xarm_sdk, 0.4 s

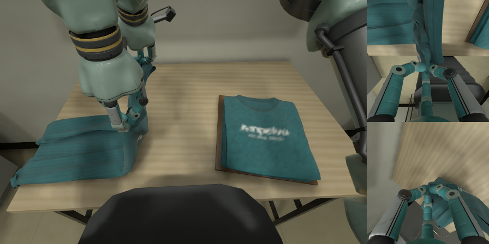R 575 95 266, 44 12 -89, -90 3 -44, 2, tips 0 -6 147, 7 8 147, -10 6 146. L 336 95 266, 0 0 -100, 50 -87 0, 1, tips 0 5 147, 10 -6 142, -5 -8 148. Base. Head -3 50. Camera 103 -3 537, 64 -3 -77, -5 -100 0
right.set_servo_cartesian([575.3, 95.3, 266.1, -153.7, 6.6, -88.3])
right.set_gripper_position(15)
right.move_thumb(0.0, -6.0, 147.4)
right.move_index(6.7, 7.7, 146.9)
right.move_middle(-10.1, 5.6, 145.7)
left.set_servo_cartesian([336.5, 94.7, 265.7, -179.9, 0.2, 30.0])
left.set_gripper_position(8)
left.move_thumb(0.0, 4.6, 147.2)
left.move_index(10.0, -6.1, 141.5)
left.move_middle(-4.7, -8.4, 147.6)
base.move(0.0, 0.0, 0.0)
head.move(-3.0, 50.0)

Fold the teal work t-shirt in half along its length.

right.set_servo_cartesian([575.7, 85.3, 266.3, -153.5, 6.6, -88.3])
right.set_gripper_position(276)
right.move_thumb(0.0, 27.9, 120.9)
right.move_index(-30.4, -17.7, 108.1)
right.move_middle(26.5, -15.3, 110.6)
left.set_servo_cartesian([336.7, 84.9, 265.6, -179.9, 0.2, 29.9])
left.set_gripper_position(250)
left.move_thumb(0.0, -28.2, 120.4)
left.move_index(-17.5, 10.0, 118.5)
left.move_middle(33.3, 19.3, 105.4)
base.move(0.0, 7.8, 0.0)
head.move(-2.9, 50.0)
